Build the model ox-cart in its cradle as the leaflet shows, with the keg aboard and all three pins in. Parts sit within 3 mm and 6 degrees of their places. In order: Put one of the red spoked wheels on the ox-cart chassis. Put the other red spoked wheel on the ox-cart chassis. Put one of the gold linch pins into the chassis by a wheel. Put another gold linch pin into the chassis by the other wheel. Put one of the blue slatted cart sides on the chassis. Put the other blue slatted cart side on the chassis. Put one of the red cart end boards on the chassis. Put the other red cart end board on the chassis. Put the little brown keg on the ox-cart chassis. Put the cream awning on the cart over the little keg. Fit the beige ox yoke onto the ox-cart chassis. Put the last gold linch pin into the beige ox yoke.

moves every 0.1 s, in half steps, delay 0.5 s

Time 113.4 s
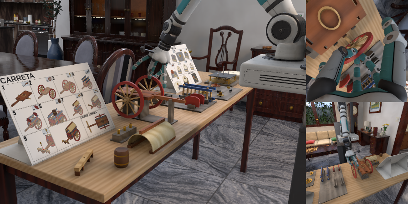C517 R497581630464592514552507585006t500488646i589471645m507508646r494508646l400467640e574450577

R497498489
R496498490
R496498490
R496498490
R497498491
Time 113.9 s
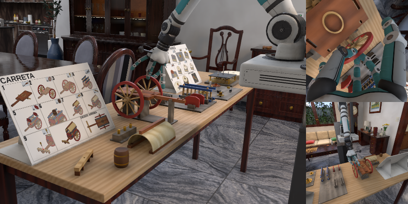C517 R496581628464592514552507585006t500488646i589471645m507508646r494508646l400467640e573449575

R497498491t501524483r505483489
R496498490
R496498490
R497498491
R499496493
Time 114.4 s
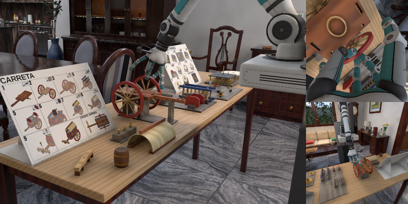C517 R494581625464592514552507585006t500488646i589471645m507508646r494508646l400467640e573449574

hold
R501498499
hold
Rt501525482m493483489
Rt500514491m496490494r503490494
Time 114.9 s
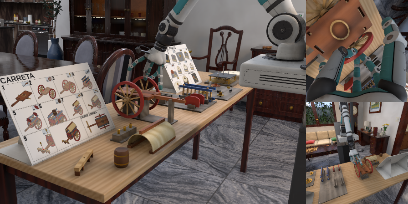C517 R492581622464592514552507585006t500488646i589471645m506508646r494508646l400467640e572449573

Rt500501499m500499499r500499499
R503496500t500499500m500501500r500501500
Rm500501500r500501500
Rt500500499m501500500r499500500
Rt500500499m501500499r499500499
Rt500497499m502502499r498503499
Rm502503500r498503500
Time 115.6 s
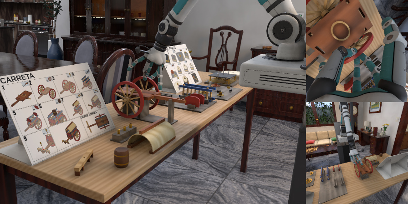C517 R492581622464592514552507585008t500487647i589471645m507509646r493509646l400467640e572449573

R504490499
R507474499r499501500
R507456490503492497500i506498497m501501500l497499498
R504444473507480493500i514496492m501501500r500501500l493498495
R496452448513468490500t500500501i516495490r499501501l491497492
R487480424516458490500i515495490m500501500l492498493
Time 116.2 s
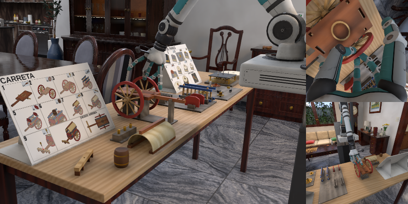C517 R492581622464592514552507585016t500483646i589471645m509512646r491513646l400467640e572449573

R478504406517454492500i510497492l493498494
R477518402516456493500i507498494
R478520404516458490500l494498494
R478522404516458487500l497499497
R475522404516458482500l497499497
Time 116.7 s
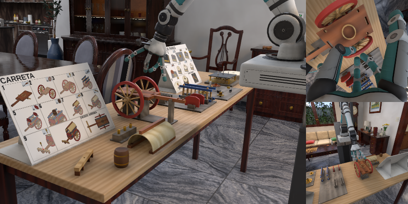C517 R492570613467593514535498594018t500483646i603466637m510513646r490514646l395466636e577443566

R475522404514458475500
R475520404514458469500
R477522405514458463500
R477526408512460461500
R477532411509460460500
